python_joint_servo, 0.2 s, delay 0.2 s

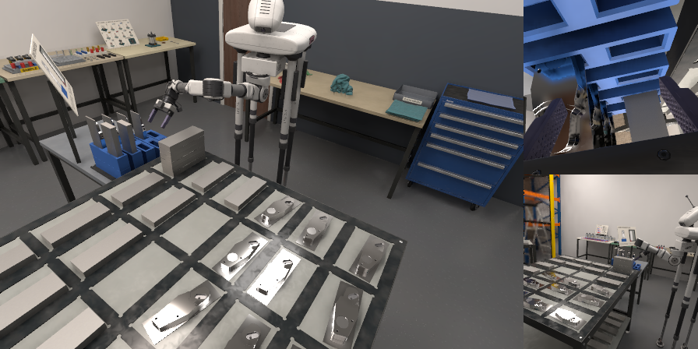R joints 12 107 100 115 120 91 66, 559 -457 105, 68 -19 -71, 27 96 0, 96. Torso joints 676. Base. Camera 1751 502 820, -78 -23 -58, -32 94 6
arm.servo_j([0.209, 1.870, 1.752, 2.004, 2.102, 1.581, 1.147])
arm.gripper.move(0.096)
torso.move(0.676)
base.move(0.000, 0.000, 0.000)

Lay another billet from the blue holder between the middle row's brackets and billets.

arm.servo_j([0.033, 1.900, 1.728, 1.977, 2.103, 1.458, 1.303])
